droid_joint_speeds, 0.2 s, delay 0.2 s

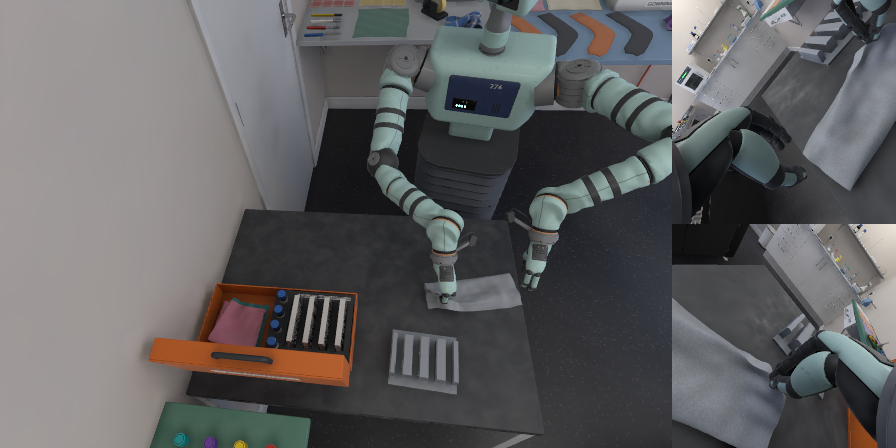R joints 66 13 -44 65 50 -80 60, 626 23 52, 1 0 -100, 96 28 1, 0, tips 13 34 104, 17 39 104, 5 40 106. L joints 97 64 -107 114 62 -66 118, 528 207 80, 2 0 -100, -99 -12 -2, 34, tips 13 -16 104, 17 -63 105, 4 -62 105. Torso joints 244. Base. Camera 1118 -35 1010, -54 -25 -80, -32 94 -8

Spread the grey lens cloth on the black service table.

[-0.11, 0.14, 0.09, 0.56, 0.09, -0.41, 0.27, 0.99, 0.000, 0.000, 0.000, 0.000, 0.000, 0.000, 0.000, 0.000, 0.000, 0.00, 0.00, 0.00, 0.00, 0.00, 0.00, 0.00, 0.57, 0.000, 0.000, 0.000, 0.000, 0.000, 0.000, 0.000, 0.000, 0.000, 0.000, 0.000, 0.000, 0.00]
